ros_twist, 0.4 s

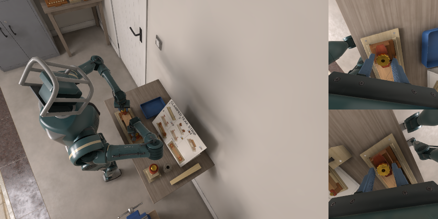R 334 -115 909, -1 0 -100, -94 33 1, 43. L 333 105 910, 1 1 -100, 88 -47 1, 43. Base. Camera 172 -546 2189, 31 35 -88, 86 -50 10

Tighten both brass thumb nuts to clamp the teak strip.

right_twist: {linear: {x: 0.000, y: 0.000, z: 0.000}, angular: {x: 0.00, y: 0.00, z: 0.01}}
right_gripper: {position: 0.005}
left_twist: {linear: {x: 0.000, y: 0.001, z: -0.001}, angular: {x: 0.00, y: 0.00, z: 0.02}}
left_gripper: {position: 0.004}
cmd_vel: {linear: {x: 0.000, y: 0.000}, angular: {z: 0.000}}
